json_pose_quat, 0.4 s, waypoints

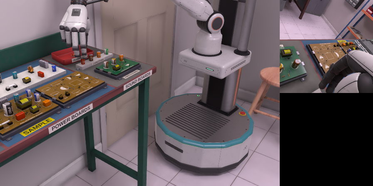R 814 -150 886, 1 2 -100, 76 64 2, 24, tips 22 44 177, 33 89 178, 9 88 178, -14 57 93, -30 56 85. Camera 1553 881 1377, -64 -60 -48, -69 72 1
{"arm": {"position": [0.814, -0.150, 0.886], "rotation": [0.003, 0.422, 0.907, 0.011], "gripper": 0.024, "thumb": [0.022, 0.044, 0.177], "index": [0.033, 0.089, 0.178], "middle": [0.009, 0.088, 0.178], "ring": [-0.014, 0.057, 0.093], "little": [-0.030, 0.056, 0.085]}}

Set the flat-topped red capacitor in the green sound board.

{"arm": {"position": [0.818, -0.149, 0.865], "rotation": [0.004, 0.422, 0.907, 0.011], "ring": [-0.014, 0.057, 0.094], "little": [-0.030, 0.055, 0.084]}}
